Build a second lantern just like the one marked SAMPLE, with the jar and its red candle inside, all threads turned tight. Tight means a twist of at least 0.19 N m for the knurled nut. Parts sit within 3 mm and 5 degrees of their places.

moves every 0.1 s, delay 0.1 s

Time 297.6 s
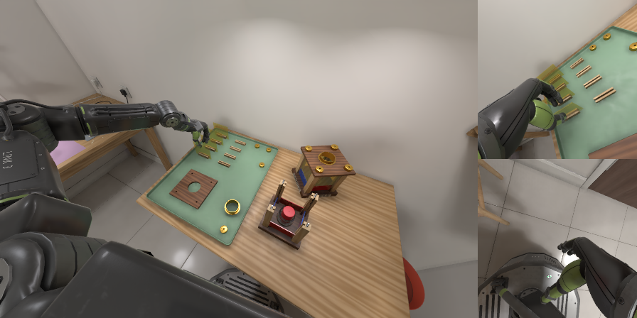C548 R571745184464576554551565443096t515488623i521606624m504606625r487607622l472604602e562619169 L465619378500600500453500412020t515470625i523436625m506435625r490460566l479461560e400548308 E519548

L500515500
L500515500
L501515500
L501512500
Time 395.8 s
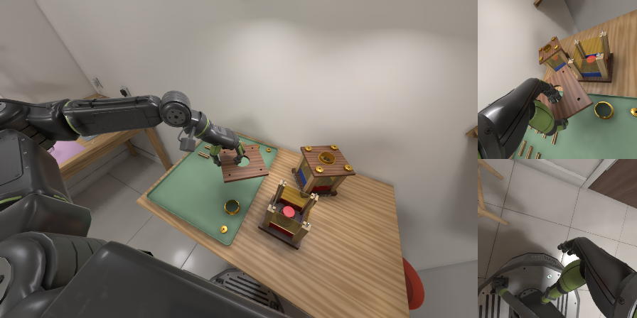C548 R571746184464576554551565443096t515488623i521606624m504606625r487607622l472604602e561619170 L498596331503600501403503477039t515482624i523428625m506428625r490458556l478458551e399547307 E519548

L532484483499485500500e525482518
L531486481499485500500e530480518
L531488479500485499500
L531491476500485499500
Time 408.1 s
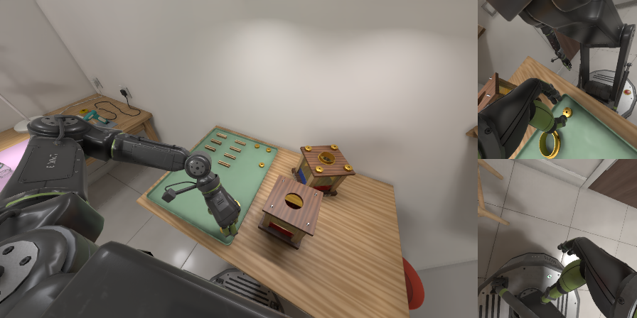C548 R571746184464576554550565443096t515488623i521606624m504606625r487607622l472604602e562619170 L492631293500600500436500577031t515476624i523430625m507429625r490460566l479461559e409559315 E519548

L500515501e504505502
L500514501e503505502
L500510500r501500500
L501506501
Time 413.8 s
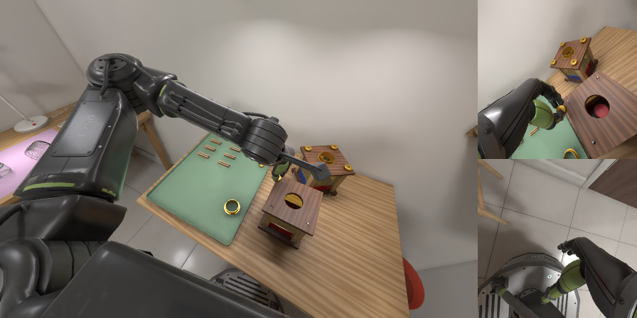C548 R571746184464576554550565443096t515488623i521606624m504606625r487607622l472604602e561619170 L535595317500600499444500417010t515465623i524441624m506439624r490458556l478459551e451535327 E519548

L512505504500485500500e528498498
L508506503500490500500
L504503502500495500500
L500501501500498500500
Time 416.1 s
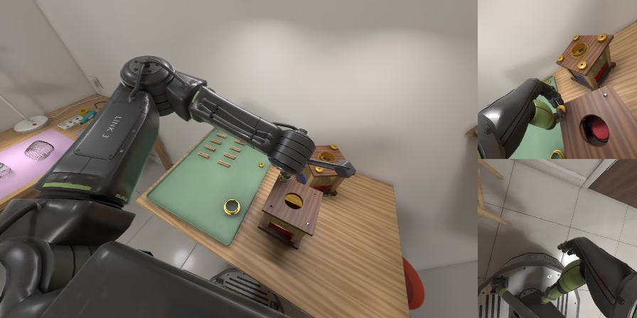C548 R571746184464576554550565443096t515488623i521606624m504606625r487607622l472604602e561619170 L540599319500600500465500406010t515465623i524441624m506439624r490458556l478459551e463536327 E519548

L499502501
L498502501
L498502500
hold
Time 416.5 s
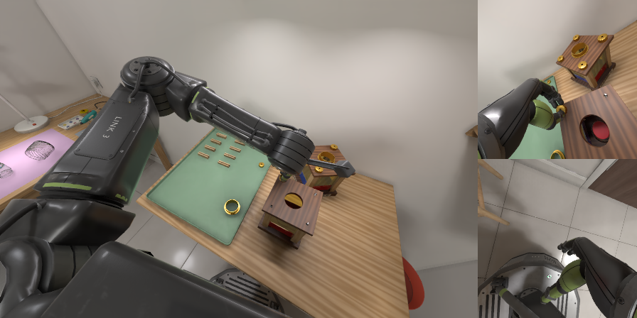C548 R571746184464576554550565443096t515488623i521606624m504606625r487607622l472604602e561619170 L540599320501600500465501406010t515465623i524441624m506439624r490458556l478459551e463536327 E519548

L499502499
L499502498
L500502499
L501502501
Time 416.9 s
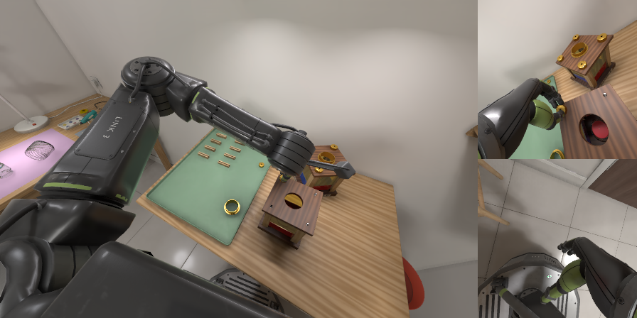C548 R571746184464576554550565443096t515488623i521606624m504606625r487607622l472604602e561619170 L540600319500600500465500406009t514465623i524441624m506440624r490458556l478459551e463536327 E519548

L500501502
L499501502
L498501503
L497501502
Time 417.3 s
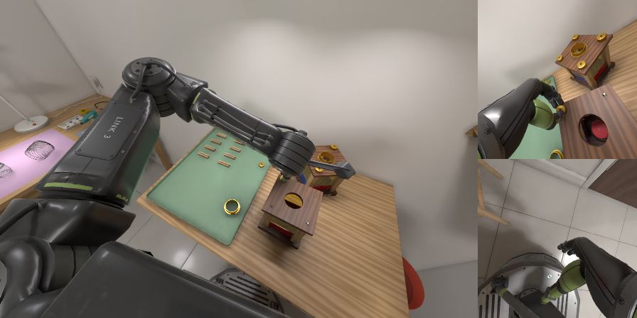C548 R571746185464576554550565443096t515488623i521606624m504606625r487607622l472604602e561619170 L540600319500600500465500406009t514465623i524441624m506440624r490458556l478459551e463536328 E519548

L497501501
L498502500
hold
L499502500
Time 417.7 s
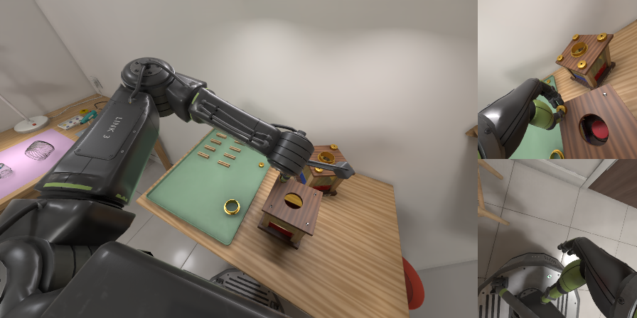C548 R571746184464576554550565443096t515488623i521606624m504606625r487607622l472604602e561619170 L540600319501600500465500406010t514465623i524441624m506440624r490458556l478459551e462536327 E519548

L500502500
L501502501
L500503502
L499503503
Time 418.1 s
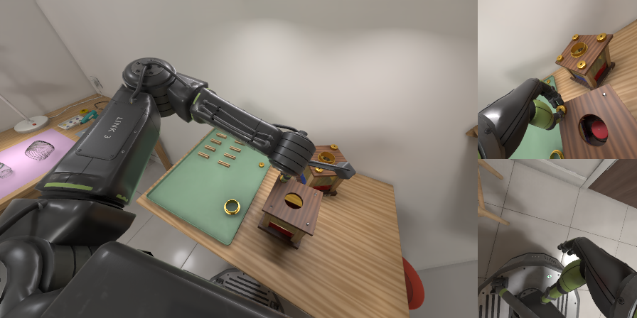C548 R571746185464576554550565443096t515488623i521606624m504606625r487607622l472604602e561619170 L541600319500600500465500406010t514465623i524442624m506440624r490458556l478459551e463536327 E519548

L498503502
L498504501
hold
L498505501
hold
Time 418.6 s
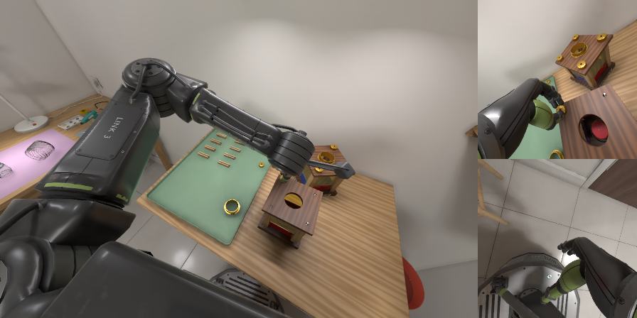C548 R571746185464576554550565443096t515488623i521606624m504606625r487607622l472604602e561619170 L540600319501600500465500406010t514465623i524442624m506440624r490458556l478459551e463537328 E519548

hold
L498502501
L498499501
L499496501
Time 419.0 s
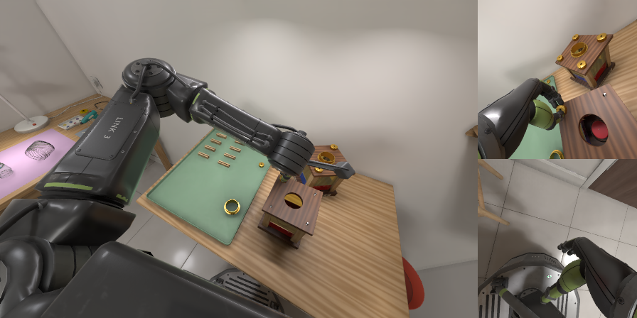C548 R571746185464576554550565443096t515488623i521606624m504606625r487607622l472604602e561619170 L540600319501600500465500406010t514465623i524441624m506439624r490458556l478459551e463537328 E519548

L499494501
L499494501
L499497500
hold
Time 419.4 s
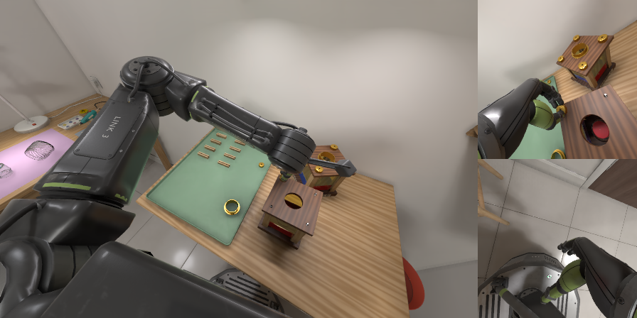C548 R571746184464576554550565443096t515488623i521606624m504606625r487607622l472604602e561619170 L540599319500600500465500406010t514465623i524441624m506440624r490458556l478459551e462536327 E519548

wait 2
L500500499
L501501498
L501501499
L500501501
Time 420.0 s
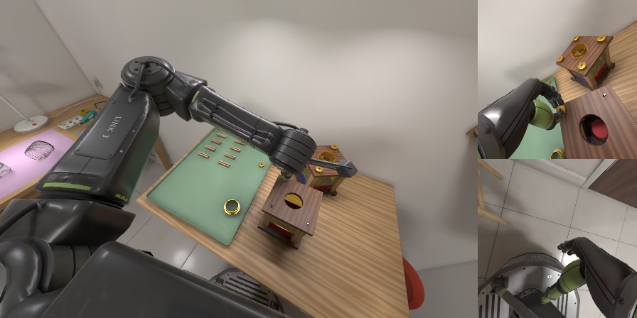C548 R571746184464576554550565443096t515488623i521606624m504606625r487607622l472604602e561619170 L540599319500600500465500406010t514465623i524441624m506440624r490458556l478459551e463536327 E519548

L499501502
L498500501
L497500500
L498500499
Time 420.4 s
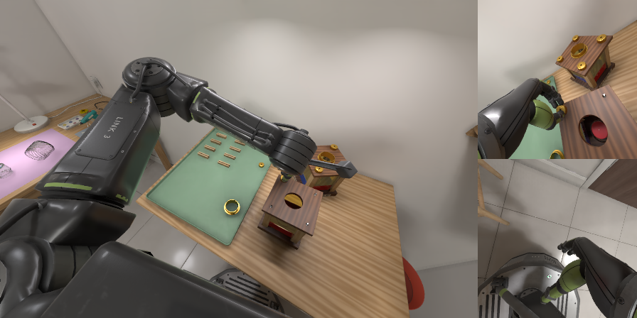C548 R571746184464576554550565443096t515488623i521606624m504606625r487607622l472604602e561619170 L541599319500600500465500406010t514465623i524441624m506440624r490458556l478459551e463536327 E519548

L499500498
L500500498
L501499500
L501499501
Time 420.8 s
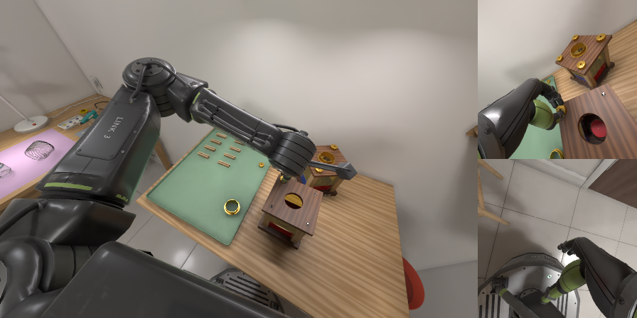C548 R571746184464576554550565443096t515488623i521606624m504606625r487607622l472604602e561619170 L540599318500600500465500406010t514465623i524441624m506440624r490458556l478459551e463536327 E519548

L500500502
L499500502
L497500502
hold
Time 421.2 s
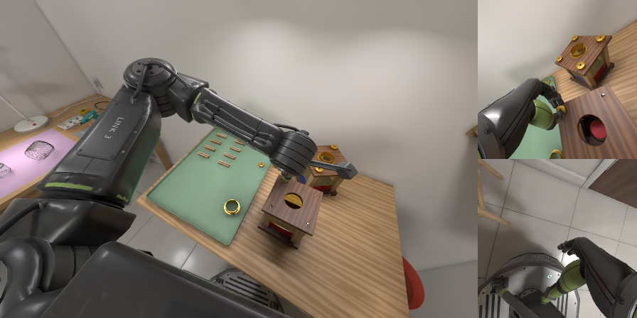C548 R571746184464576554550565443096t515488623i521606624m504606625r487607622l472604602e561619170 L541599319500600500465500406010t514465623i524441624m506440624r490458556l478459551e463537327 E519548

L497500500
L498500498
L500500498
L501500499
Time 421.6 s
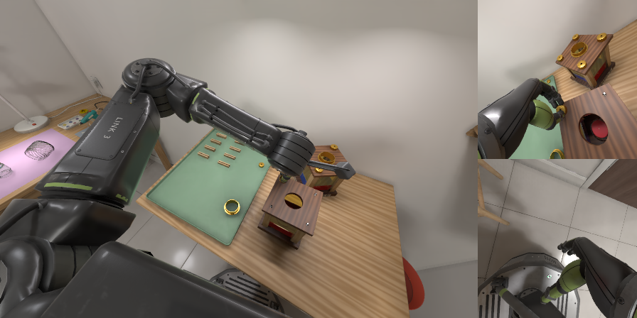C548 R571746184464576554550565443096t515488623i521606624m504606625r487607622l472604602e561619170 L540600319500600500465500406010t514465623i524441624m506440624r490458556l478459551e463537327 E519548

L502500500
hold
L500500501
L500501502
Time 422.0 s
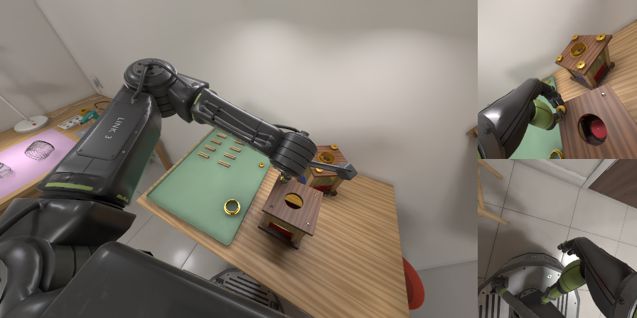C548 R571746184464576554550565443096t515488623i521606624m504606625r487607622l472604602e561619170 L541600319500600500465500406010t513465623i524442624m506439624r490458556l478459551e464537327 E519548

L499501501
L499501500
L499501500
hold
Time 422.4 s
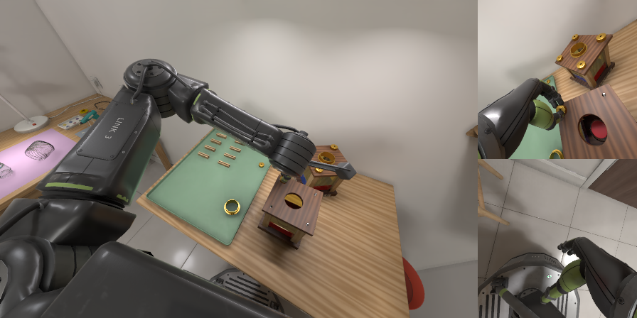C548 R571746184464576554550565443096t515488623i521606624m504606625r487607622l472604602e561619170 L541600319500600500465500406010t514465623i524442624m506439624r490458556l478459551e463537327 E519548

L499502500
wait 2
L499499500
L499496500e499494499
L499493500
L499492500
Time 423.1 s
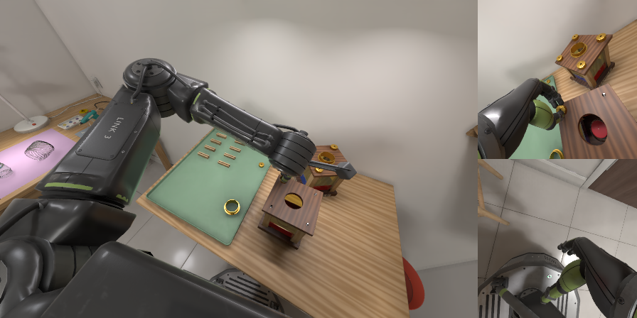C548 R571746184464576554550565443096t515488623i521606624m504606625r487607622l472604602e561619169 L540599319500600500465500406010t514465623i524442624m506439624r490458556l478459551e463536327 E519548

hold
hold
hold
hold
hold
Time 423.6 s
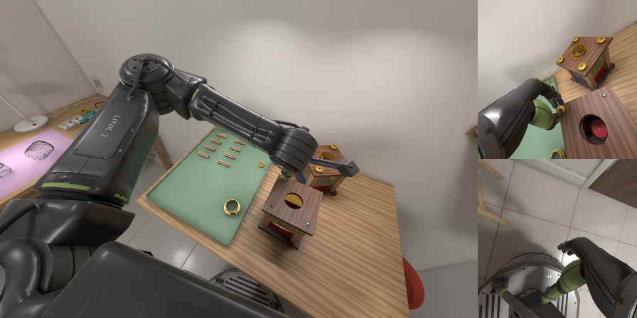C548 R571746184464576554550565443096t515488623i521606624m504606625r487607622l472604602e561619170 L540598319500600500465500406010t514465623i524442624m506439624r490458556l478459551e463535327 E519548

L499501501
L499502502
L499503503
L500504503
L500503503
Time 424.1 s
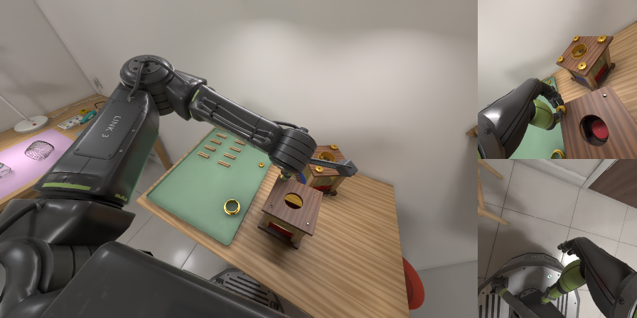C548 R571746184464576554550565443096t515488623i521606624m504606625r487607622l472604602e561619170 L540599319500600500465500406010t514465623i524442624m506439624r490458556l478459551e463535327 E519548

L500502502
hold
L498502501
hold
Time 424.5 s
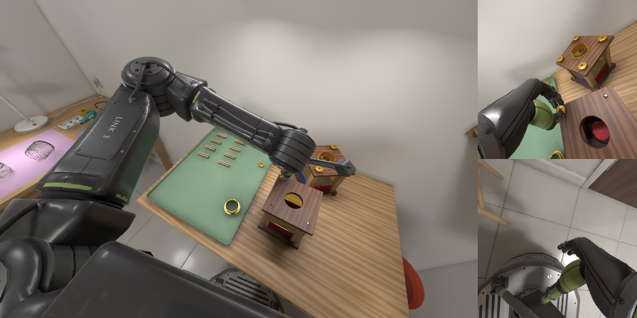C548 R571746185464576554550565443096t515488623i521606624m504606625r487607622l472604602e561619170 L541599320500600500465500406010t513465623i524442624m506440624r490458556l478459551e463536328 E519548

L498502500
L499502499
L499503499
L500503499
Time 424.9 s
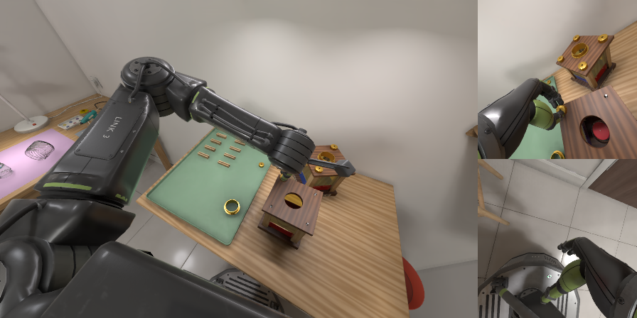C548 R571746184464576554550565443096t515488623i521606624m504606625r487607622l472604602e561619170 L540599320501600500465501406010t514465623i524442624m506440624r490458556l478459551e463536327 E519548

L501503500
L500503501
hold
L498503502
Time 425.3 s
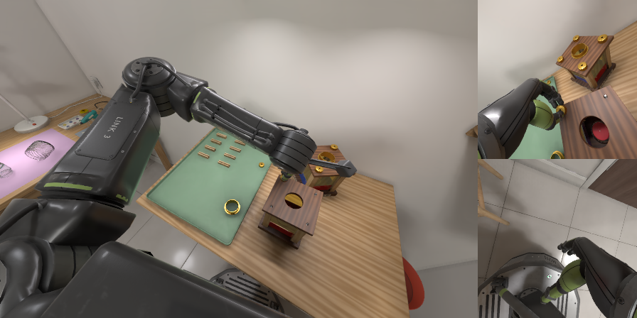C548 R571746185464576554550565443096t515488623i521606624m504606625r487607622l472604602e561619170 L541599320501600500465501406009t513465623i523442624m506440624r490458556l478459551e463536327 E519548

L497504502
L497504500
L498504499
L499504499
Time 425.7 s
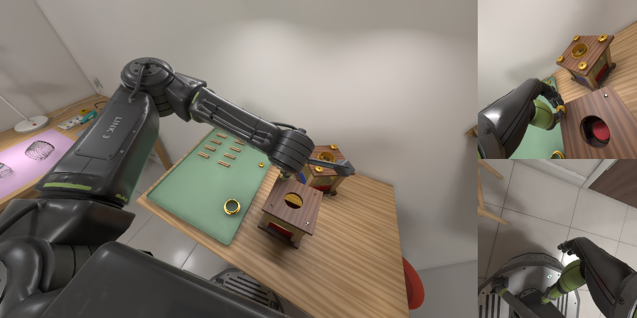C548 R571746185464576554550565443096t515488623i521606624m504606625r487607622l472604602e561619170 L540599320501600500465501406009t514465623i524442624m506440624r490458556l478459551e462536328 E519548

L500504499
L501504500
hold
L500505501
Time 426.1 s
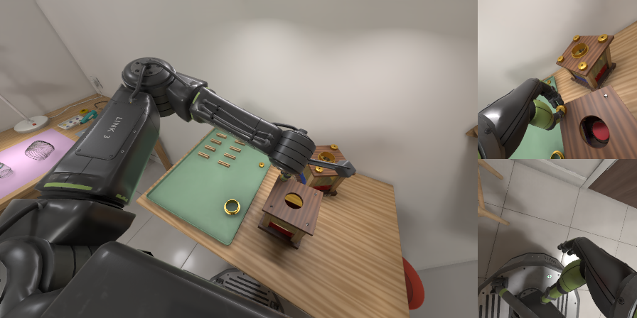C548 R571746184464576554550565443096t515488623i521606624m504606625r487607622l472604602e561619170 L541599320501600501465501406009t513465623i523442624m506440624r490458556l478459551e463536327 E519548

L500505502
L499505501
L499506500
hold
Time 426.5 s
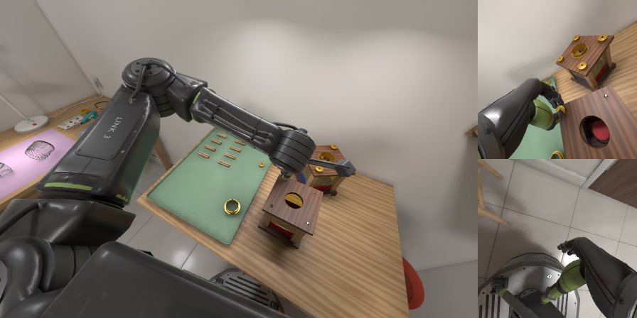C548 R571746185464576554550565443096t515488623i521606624m504606625r487607622l472604602e562619170 L541599320501600500465501406009t513465623i523442624m506440624r490458556l478459551e463537328 E519548

L499507500
hold
hold
L499504500
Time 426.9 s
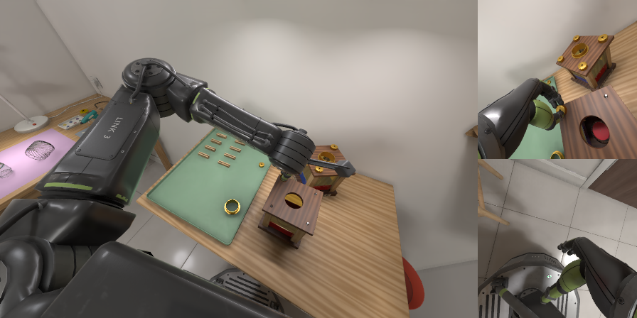C548 R571746185464576554550565443096t515488623i521606624m504606625r487607622l472604602e562619170 L541600320501600501465501406009t513465623i523442624m506440624r490458556l478459551e463537328 E519548

L499501500
L499498501
L499496500
L499496500
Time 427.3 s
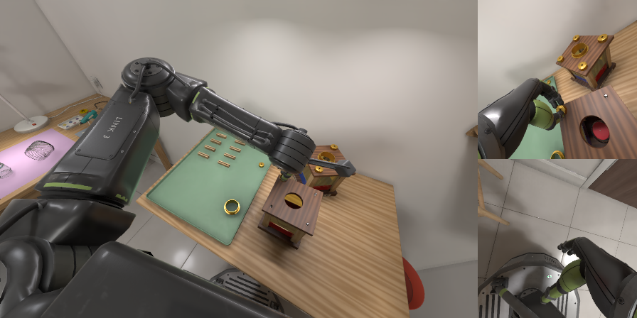C548 R571746184464576554550565443096t515488623i521606624m504606625r487607622l472604602e561619170 L540599320500600500465500406009t514465623i524442624m506440624r490458556l478459551e462536327 E519548

hold
hold
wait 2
L500500500
L500502500
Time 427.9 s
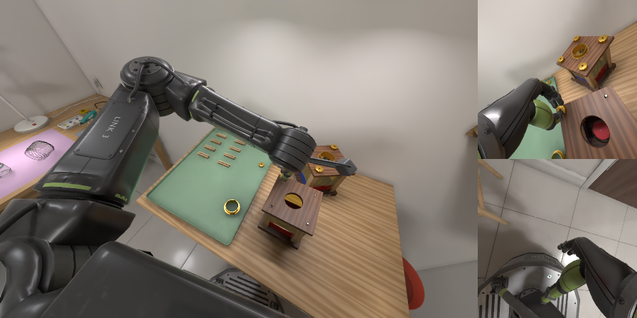C548 R571746184464576554550565443096t515488623i521606624m504606625r487607622l472604602e561619170 L540598320500600500465500406009t514465623i524442624m506440624r490458556l478459551e462536327 E519548

L500503501
L500502501
L499501501
L498501501
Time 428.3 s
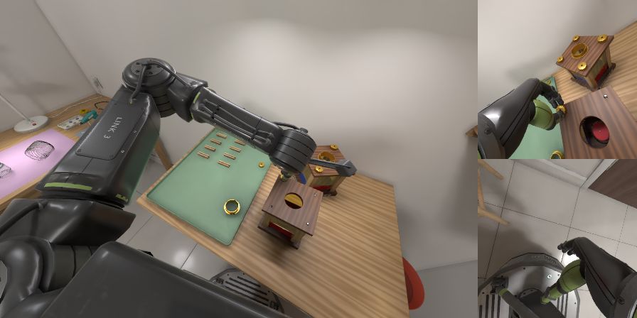C548 R571746184464576554550565443096t515488623i521606624m504606625r487607622l472604602e561619170 L541599320500600500465500406009t513465623i524442624m506440624r490458556l478459551e463537327 E519548

hold
L498501499
hold
L499501499
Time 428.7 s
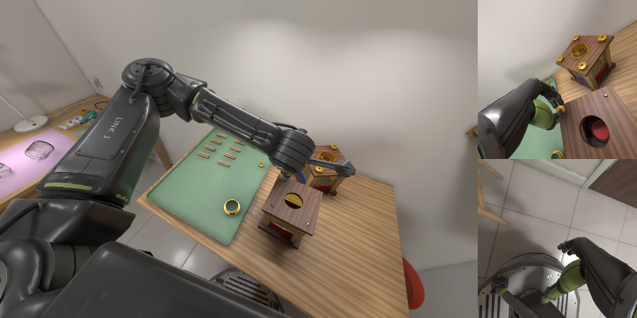C548 R571746184464576554550565443096t515488623i521606624m504606625r487607622l472604602e561619170 L540599320501600500465500406009t514465623i524442624m506440624r490458556l478459551e463537327 E519548

L501501499
L501502500
L500502502
hold
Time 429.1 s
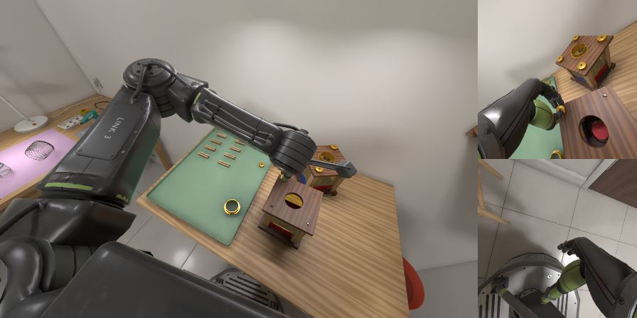C548 R571746184464576554550565443096t515488623i521606624m504606625r487607622l472604602e561619170 L541599320500600500465500406009t513465623i523442624m506440624r490458556l478459551e463537327 E519548

L499502502
L498502502
L498502501
L498502500
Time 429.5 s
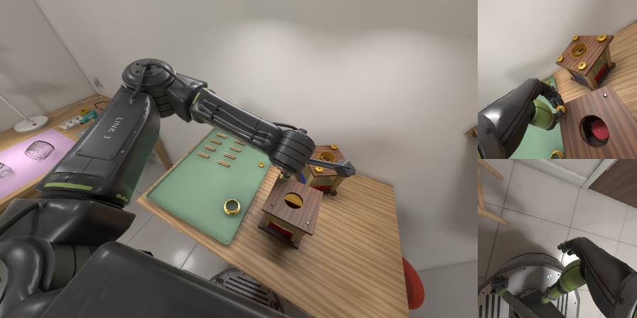C548 R571746185464576554550565443096t515488623i521606624m504606625r487607622l472604602e561619170 L541600320501600500465500406009t513465623i523442624m506440624r490458556l478459551e463537328 E519548

L499503500
L500503500e503498499
L501503501
hold
L500503502
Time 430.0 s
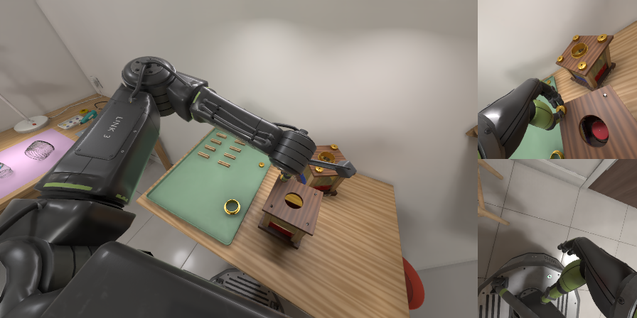C548 R571746185464576554550565443096t515488623i521606624m504606625r487607622l472604602e562619170 L541599320501600500465501406009t513465623i523442624m506440624r490458556l478459551e463536327 E519548

L500503503
L499504502
L499504501
L499505501
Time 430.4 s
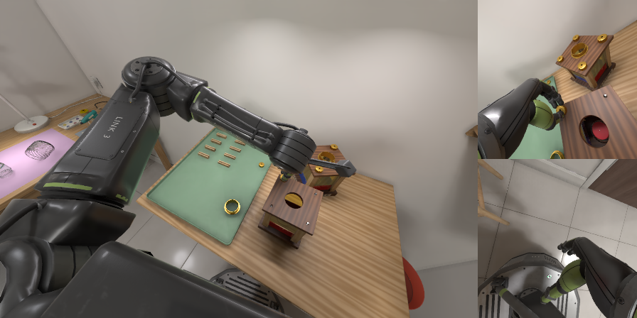C548 R571746185464576554550565443096t515488623i521606624m504606625r487607622l472604602e562619170 L541599320501600500465500406009t513465623i523442624m506440624r490458556l478459551e463536328 E519548

hold
hold
L500502501
L500500501
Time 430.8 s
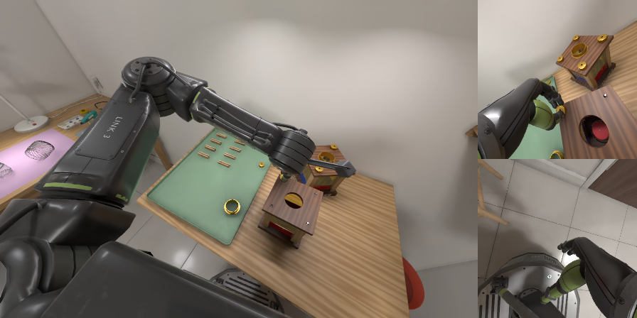C548 R571746185464576554550565443096t515488623i521606624m504606625r487607622l472604602e562619170 L541600320501600500465501406009t513465623i523442624m506440624r490458556l478459551e463536328 E519548

L499497501
L499494501
hold
L499497500500500500500
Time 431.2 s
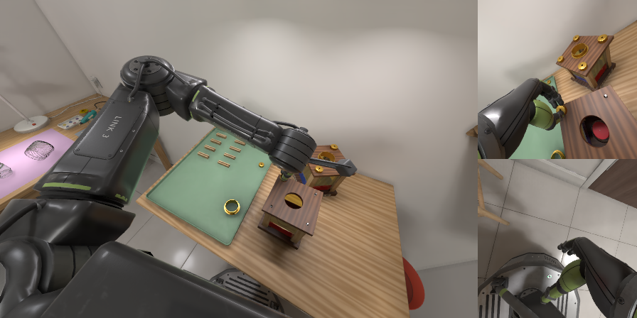C548 R571746184464576554550565443096t515488623i521606624m504606625r487607622l472604602e561619169 L540598320500600500465500406009t513465623i523442624m506440624r490458556l478459551e463535327 E519548

hold
L500499501
hold
hold
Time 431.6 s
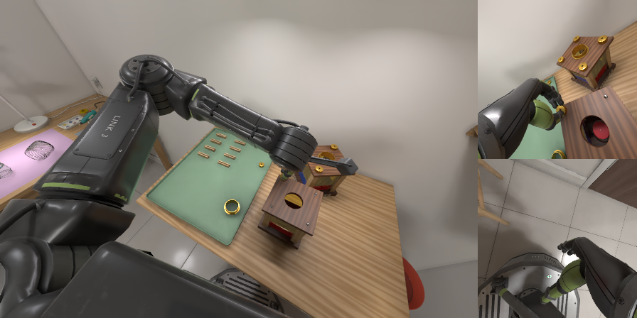C548 R571746184464576554550565443096t515488623i521606624m504606625r487607622l472604602e561619169 L541598320500600500465500406009t513465623i523442624m506440624r490458556l478459551e463535327 E519548

hold
L499500498
L499500496
L499501498
L500501501
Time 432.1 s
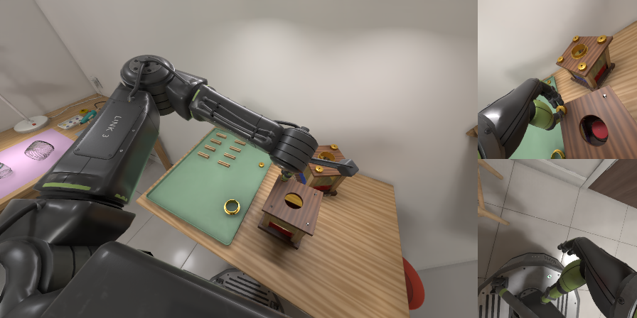C548 R571746184464576554550565443096t515488623i521606624m504606625r487607622l472604602e561619169 L541598319500600500465500406009t513465623i523442624m506440624r490458556l478459551e463535327 E519548

L499501502
L497500501
L497500500
L498500499
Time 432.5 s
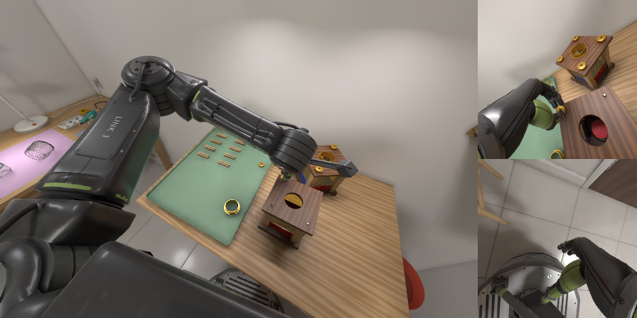C548 R571746184464576554550565443096t515488623i521606624m504606625r487607622l472604602e561619169 L540599319500600500465500406009t513465623i523442624m506440624r490458556l478459551e463536327 E519548

L500500498
L500500498
L501500500
L501500501
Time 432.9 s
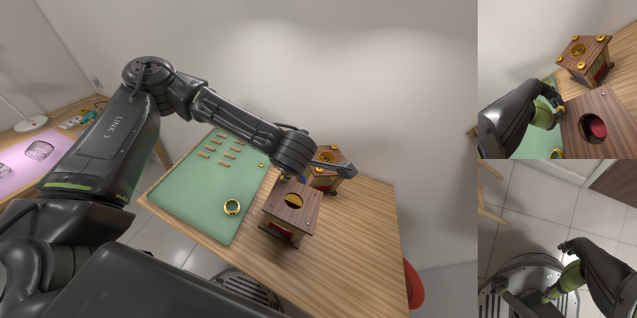C548 R571746184464576554550565443096t515488623i521606624m504606625r487607622l472604602e561619169 L540599318500600500465500406009t513465623i523442624m506440624r490458556l478459551e463536327 E519548

L500500502
hold
L497499502
L497499501
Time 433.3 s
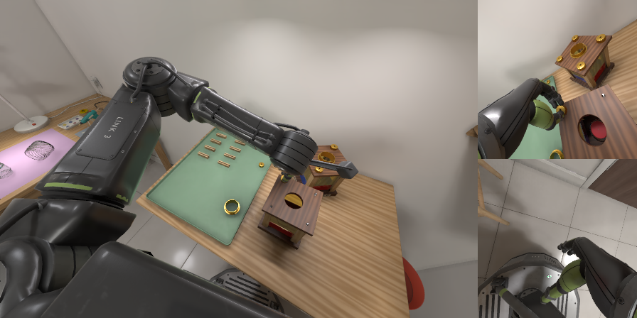C548 R571746184464576554550565443096t515488623i521606624m504606625r487607622l472604602e561619169 L541599319500600500465500406009t513465623i523442624m506440624r490458556l478459551e463536327 E519548

L497500500
L498500498
L500500498
hold
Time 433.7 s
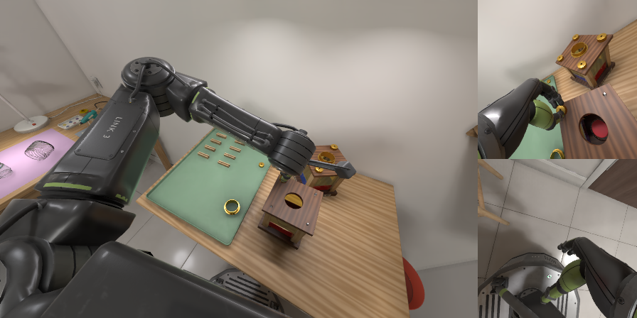C548 R571746184464576554550565443096t515488623i521606624m504606625r487607622l472604602e561619169 L540599319500600500465500406009t513465623i523442624m506440624r490458556l478459551e463536327 E519548

L501500501
L501500502
L500500502
L499500502
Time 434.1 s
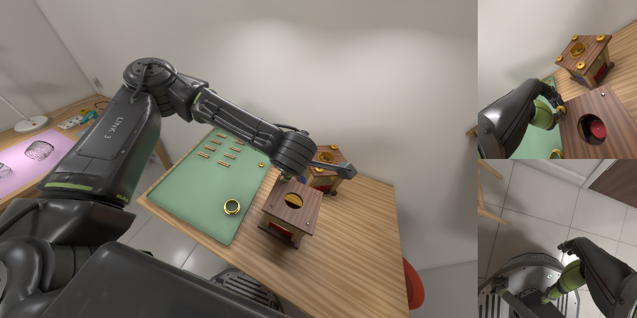C548 R571746184464576554550565443096t515488623i521606624m504606625r487607622l472604602e561619169 L541600319500600500465500406009t513465623i523442624m506440624r490458556l478459551e464536327 E519548

L498500501
L498501500
hold
L499501500
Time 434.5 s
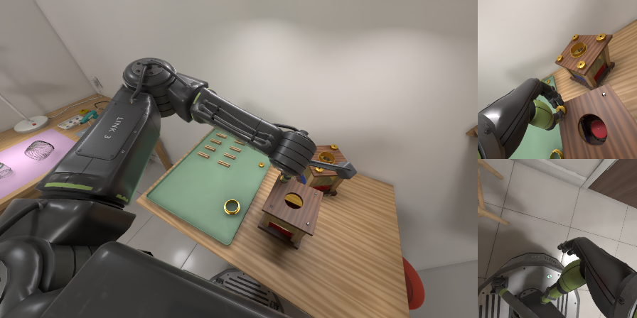C548 R571746184464576554550565443096t515488623i521606624m504606625r487607622l472604602e561619169 L540600319500600500465500406009t513465623i523442624m506440624r490458556l478459551e463537327 E519548

hold
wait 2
L500502499
hold
L499502500
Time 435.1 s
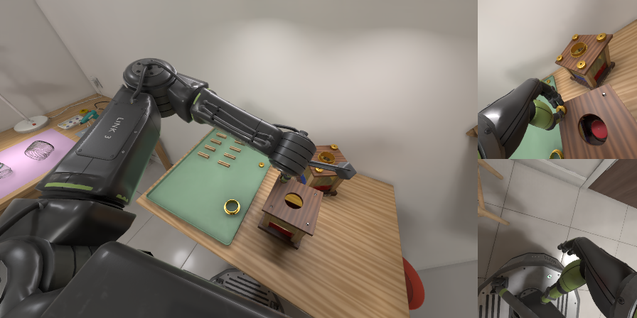C548 R571746184464576554550565443096t515488623i521606624m504606625r487607622l472604602e561619169 L541600319500600500465500406009t513465623i523442624m506440624r490458556l478459551e463537327 E519548

hold
hold
L499502500500508500500
L499502499500517500500e485499501
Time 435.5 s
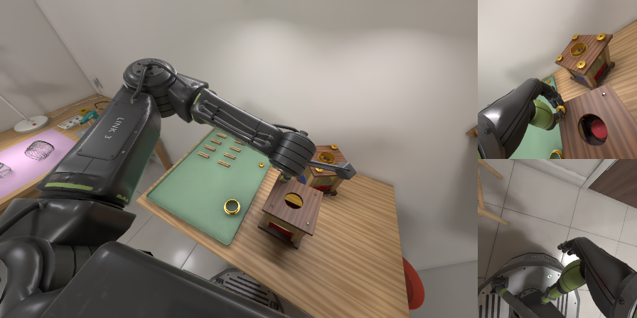C548 R571746184464576554550565443096t515488623i521606624m504606625r487607622l472604602e561619170 L541600319500600500465500406009t513465623i523442624m506440624r490458556l478459551e463537327 E519548

L499502499499525500500
L499502499499530500500
L499502499500532500500
L499502499500532499500e473505500
